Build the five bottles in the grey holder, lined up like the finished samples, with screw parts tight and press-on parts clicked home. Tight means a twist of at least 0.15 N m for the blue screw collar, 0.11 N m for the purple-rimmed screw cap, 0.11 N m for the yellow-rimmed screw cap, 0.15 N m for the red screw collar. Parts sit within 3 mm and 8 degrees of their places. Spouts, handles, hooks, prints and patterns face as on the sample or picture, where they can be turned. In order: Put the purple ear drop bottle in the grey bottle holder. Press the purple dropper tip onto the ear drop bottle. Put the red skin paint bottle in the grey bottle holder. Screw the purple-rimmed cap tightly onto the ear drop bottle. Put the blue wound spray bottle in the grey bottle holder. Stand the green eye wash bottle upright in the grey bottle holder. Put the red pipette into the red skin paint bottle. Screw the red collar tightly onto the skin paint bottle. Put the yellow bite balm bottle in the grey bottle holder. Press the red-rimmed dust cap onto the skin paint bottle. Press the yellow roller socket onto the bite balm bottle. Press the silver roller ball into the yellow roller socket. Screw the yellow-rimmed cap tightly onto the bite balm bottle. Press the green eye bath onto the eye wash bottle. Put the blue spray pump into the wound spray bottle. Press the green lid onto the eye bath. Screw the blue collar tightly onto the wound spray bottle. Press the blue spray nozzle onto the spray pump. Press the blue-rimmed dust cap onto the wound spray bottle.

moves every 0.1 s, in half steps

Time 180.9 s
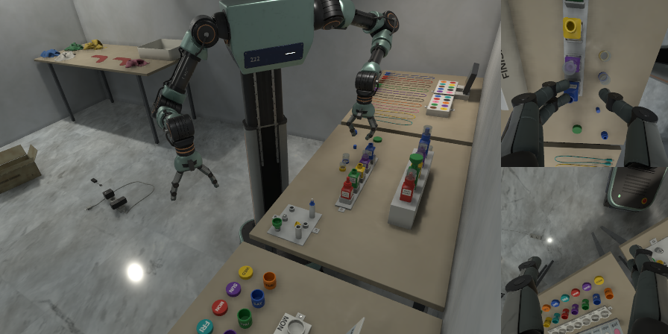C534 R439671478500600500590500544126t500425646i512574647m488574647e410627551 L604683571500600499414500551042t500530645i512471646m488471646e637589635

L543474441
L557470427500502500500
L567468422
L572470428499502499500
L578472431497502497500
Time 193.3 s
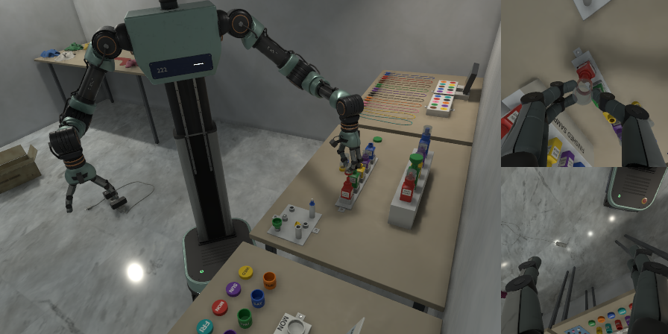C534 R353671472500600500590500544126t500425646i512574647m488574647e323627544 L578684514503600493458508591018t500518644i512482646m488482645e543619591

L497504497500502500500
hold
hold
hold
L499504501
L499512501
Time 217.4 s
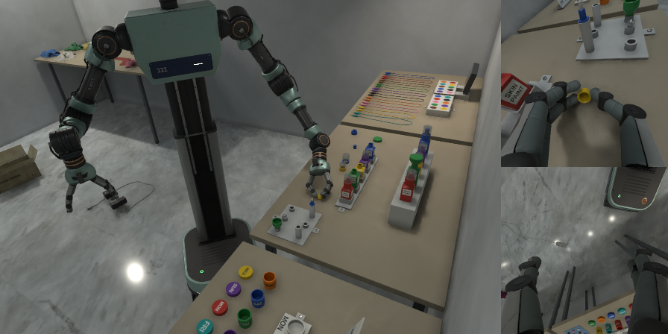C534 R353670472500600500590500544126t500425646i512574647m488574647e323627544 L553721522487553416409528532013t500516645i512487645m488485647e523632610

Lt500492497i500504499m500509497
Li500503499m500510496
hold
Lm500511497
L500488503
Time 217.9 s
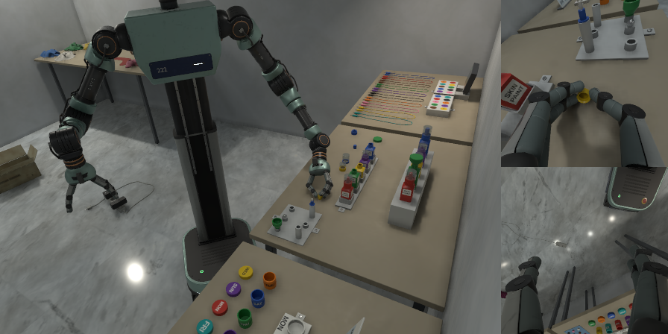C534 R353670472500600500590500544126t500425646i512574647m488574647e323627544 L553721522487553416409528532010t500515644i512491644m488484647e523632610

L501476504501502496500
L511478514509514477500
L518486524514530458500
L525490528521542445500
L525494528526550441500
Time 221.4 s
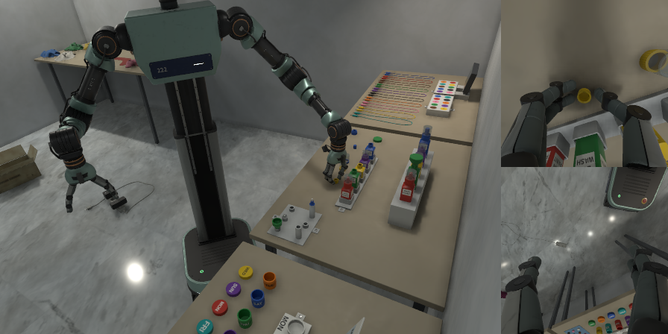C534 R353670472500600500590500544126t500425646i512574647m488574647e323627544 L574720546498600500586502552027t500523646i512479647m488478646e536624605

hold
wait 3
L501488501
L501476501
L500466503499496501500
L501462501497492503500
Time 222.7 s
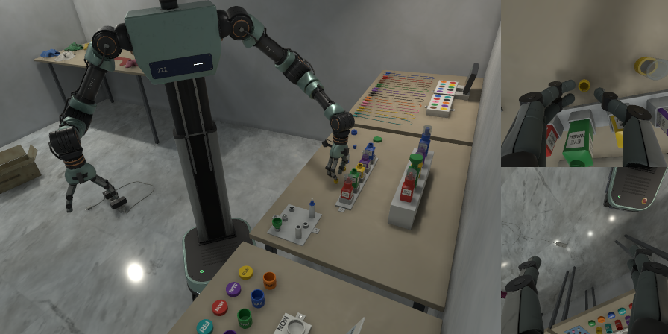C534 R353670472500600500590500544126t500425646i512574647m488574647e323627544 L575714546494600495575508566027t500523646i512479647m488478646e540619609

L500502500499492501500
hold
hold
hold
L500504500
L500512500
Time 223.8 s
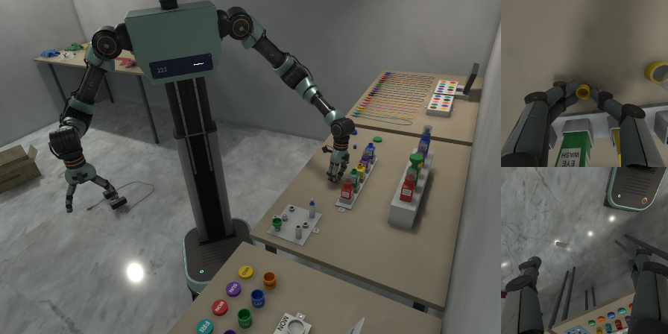C534 R353670472500600500590500544126t500425646i512574647m488574647e323627544 L575720545493600494573509568014t500516646i512485647m488484647e537623604

Lt500479490i500517493m500516494
Lt500469481i500526487m500526488
Lt500469480i500526487m500527487
Lt500471481i500523488
Lt500472482i500522489m500528486
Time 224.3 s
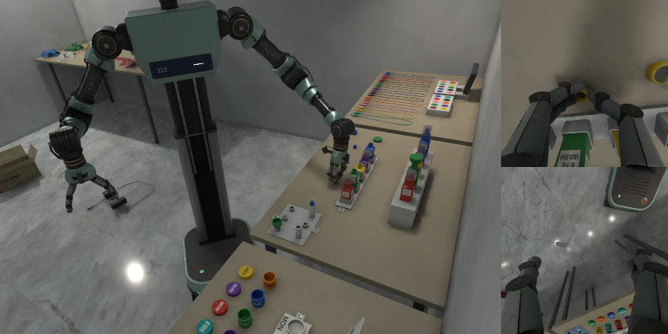C534 R353670472500600500590500544126t500425646i512574647m488574647e323627544 L575721545493600494572509569005t500511643i512493644m488484646e537623604

Lt500476485i500508496m500535481
Lt500483490i500506498m500527486
Lt500489494m500515493
Lt500496499i500500501m500508497
Lt500512506i500486506m500494502
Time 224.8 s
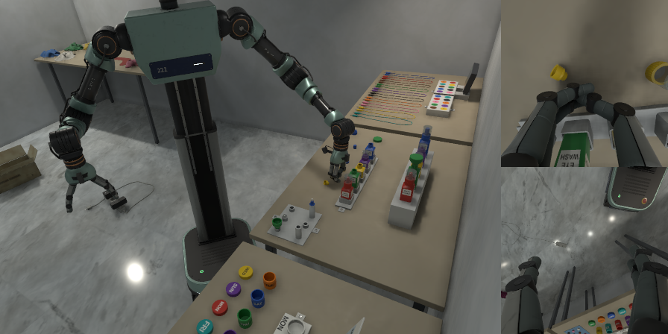C534 R353670472500600500590500544126t500425646i512574647m488574647e323627544 L575721545493600494572509569000t500496636i512505638m488497642e537623604

Lt500525509i500475508m500483504
Lt500526509i500475508m500482504
Lt500524508m500486503
Li500486503
hold
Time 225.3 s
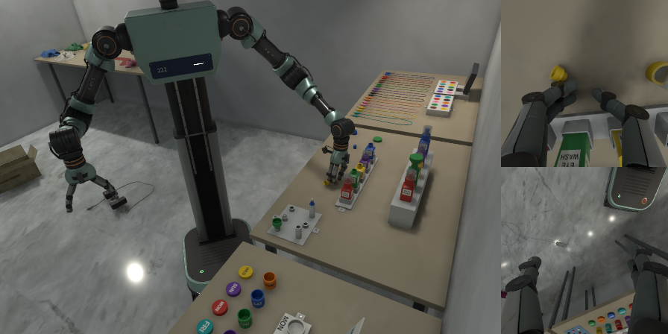C534 R353670472500600500590500544126t500425646i512574647m488574647e323627544 L575721545493600494572509569022t500520645i512482646m488480647e537623604

hold
hold
hold
L500488503
L500478503
L499474501500492500500
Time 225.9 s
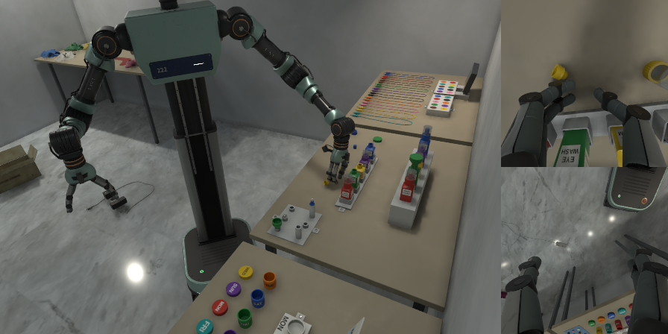C534 R353671472500600500590500544126t500425646i512574647m488574647e323627544 L575719545494600494572508569026t500523646i512479646m488479647e538622605

L497476503500484500500
L499482501500478500500
L499488501500474500500
L499492501500478500500
L499494501500482500500
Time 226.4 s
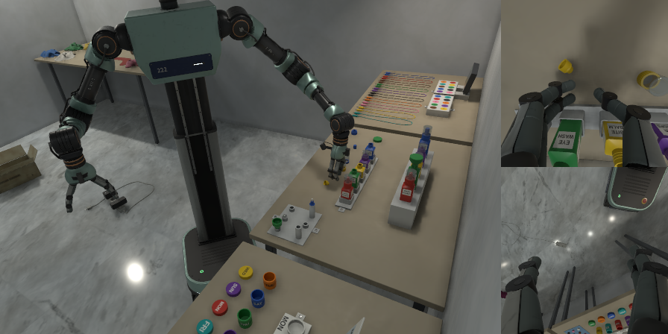C534 R353670472500600500590500544126t500425646i512574647m488574647e323627544 L575715545495600494559508580026t500523646i512479646m488479647e540619608

L497496503499488501500
L499496504499492501500
hold
hold
hold
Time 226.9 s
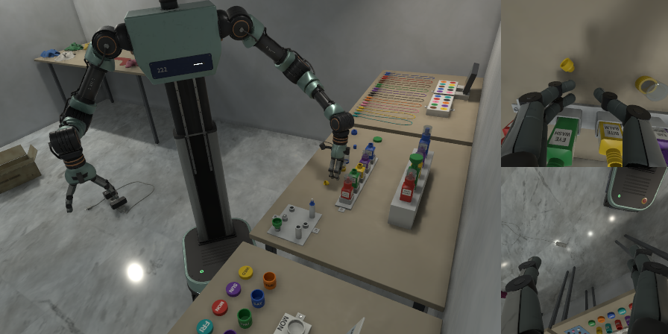C534 R353670472500600500590500544126t500425646i512574647m488574647e323627544 L575714546495600493552509585026t500523646i512479646m488479647e540619609

L497490500501494493500m500499500
L493482499503484483500
L483476500504472473500
L472474500503462463500
L465482496500456455500
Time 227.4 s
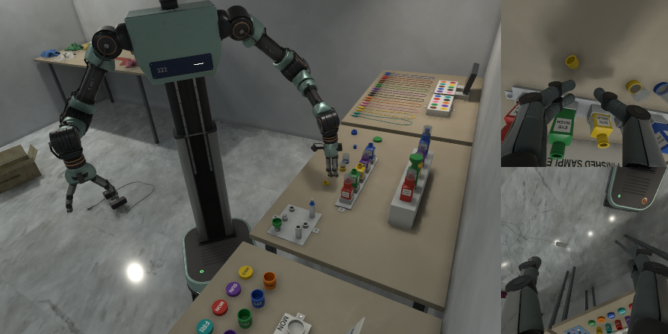C534 R353670472500600500590500544126t500425646i512574647m488574647e323627544 L572710545519598497532497595027t500523646i512479646m488478647e538619615

L460492494496452450500
L460500494490452448500
L463506494487454448500
L466508494485458448500
L465512496482460448500
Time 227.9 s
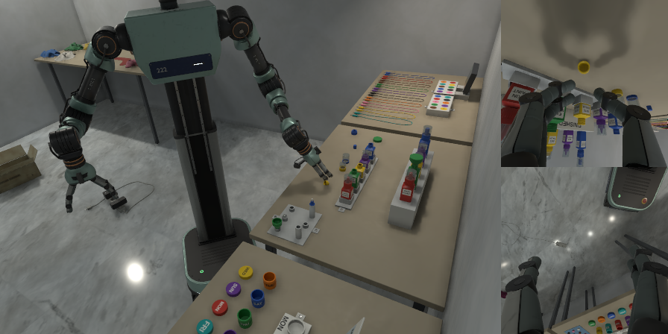C534 R353671472500600500590500544126t500425646i512574647m488574647e324627544 L563710544557582504493500600027t500523646i512479646m488478647e512636614

L465514496479464448500
L466518497479470450500
L470520496480476458500
L479520496485484470500
L490518499492492483500
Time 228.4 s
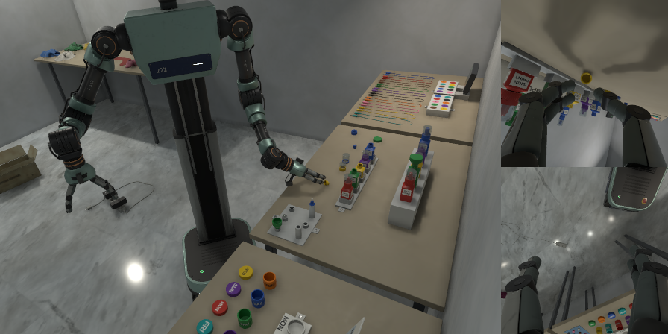C534 R353671472500600500590500544126t500425646i512574647m488574647e324627544 L555715542583554510472526593027t500523646i512479646m488478647e489643603

L497512503496498493500
L500504503
hold
hold
hold
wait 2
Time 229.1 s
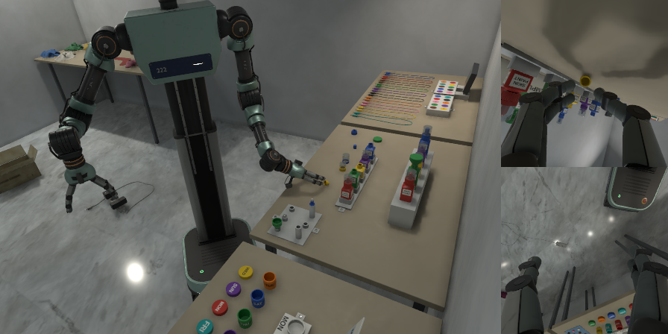C534 R353671472500600500590500544126t500425646i512574647m488574647e323627544 L555716542584553510472527592027t500523646i512479646m488478647e488643602

hold
L503500503
hold
hold
L504502501500498500500
L510506501500494500500
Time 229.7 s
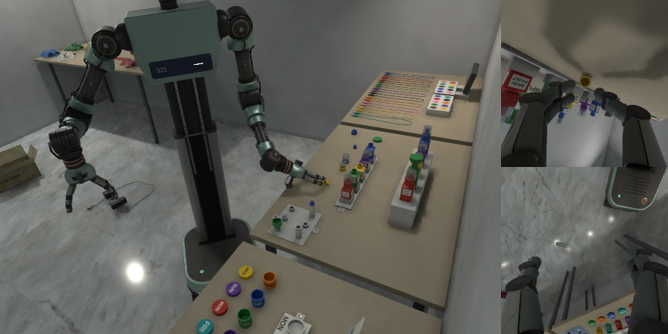C534 R353671472500600500590500544126t500425646i512574647m488574647e323627544 L555717542584553510472527592027t500523646i512479646m488478647e488643601

L517510503500494500500
L523512503499494499500
L524514504
L521512504t500495500i500504500m500504500
L514508506m500505500
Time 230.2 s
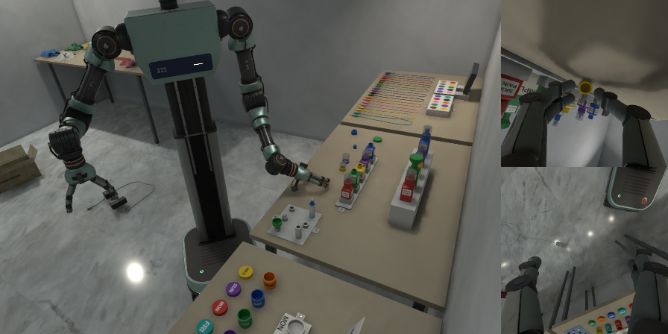C534 R353671472500600500590500544126t500425646i512574647m488574647e323627544 L561720543584552514468528591026t500522646i512479646m488479647e492643597

L510504504t500495500i500504500m500505500
Lt500496500i500505500m500505500
Lt500496499i500502499m500502499
Lt500493497i500505498m500505498
Lt500490496i500507497m500506497
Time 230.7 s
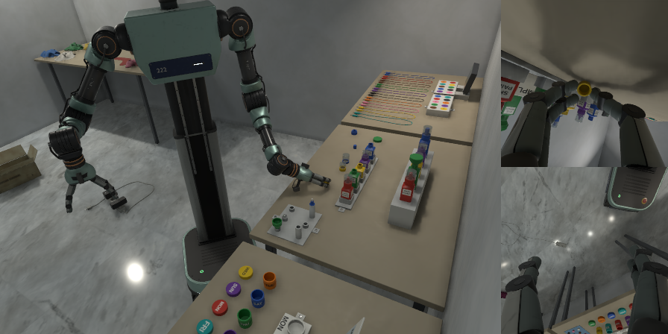C534 R353671472500600500590500544126t500425646i512574647m488574647e323627544 L562721543584552514468528591014t500515645i512483646m488485646e493643597

Lt500492497
Li500508498
Li500509497m500502500
Li500510497
L501498501
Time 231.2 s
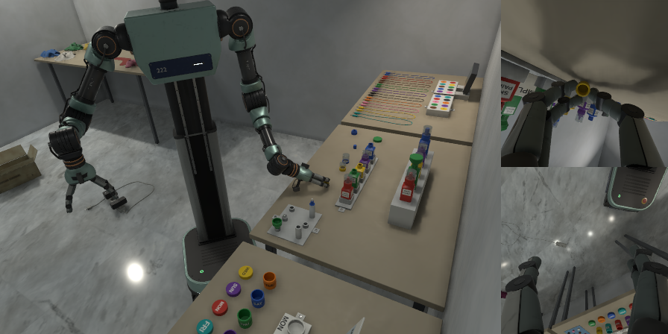C534 R353671472500600500590500544126t500425646i512574647m488574647e323627544 L562721543584553513468528591009t500513644i512482646m488490644e493643597

L501488501
L501478501494498503500
L504480504475484508500
L507488507455470514500
L510492504443460520500
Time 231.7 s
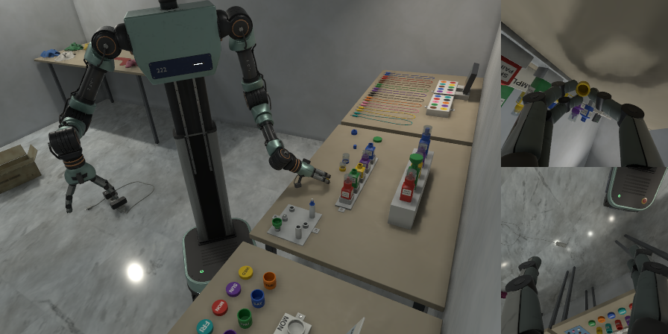C534 R353671472500600500590500544126t500425646i512574647m488574647e323627544 L563717543579560513457541580009t500513644i512483646m488491644e496642602

L510496504438452522500
L513496504436446524500
L511496506441442525500
L510496504443438525500
L508498506448436527500
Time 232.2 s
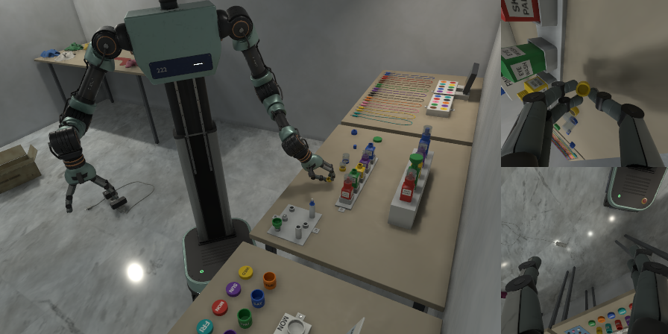C534 R353671472500600500590500544126t500425646i512574647m488574647e323627544 L565717544559581508420557519009t500513644i512483646m488491644e509638609

L510498504452434528500
L510498504455432528500
L510498504459428530500
L511500506465428530500
L511500506469426531500
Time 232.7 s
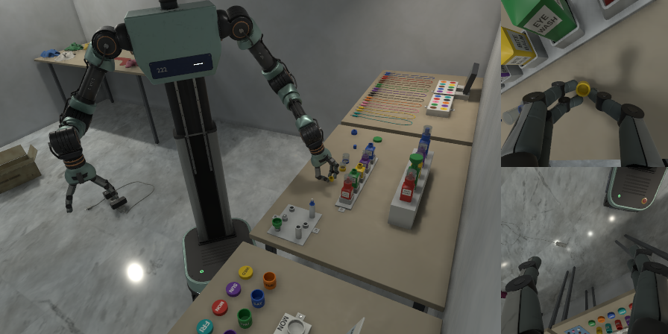C534 R353670472500600500590500544126t500425646i512574647m488574647e323627544 L567717544535594502418532452009t500513644i512483646m488491644e525630613

L510500504473428532500i500511496
L510498504480436528500
L510498504486448523500
L507504504491464517500
L504510504494478511500
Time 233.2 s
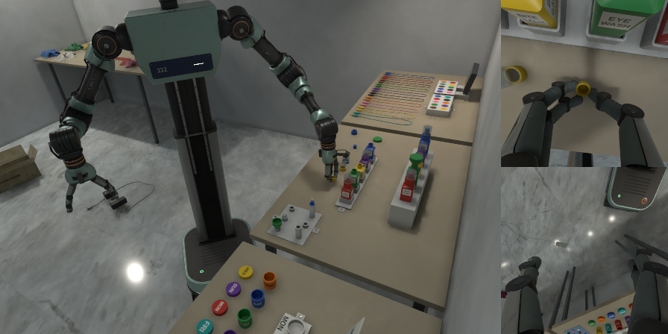C534 R353670472500600500590500544126t500425646i512574647m488574647e323627544 L569718545510599497457501410009t500513644i512483646m488491644e533624612

L500512503
L499512501500498500500
L499508501
L499502501500500500500
hold
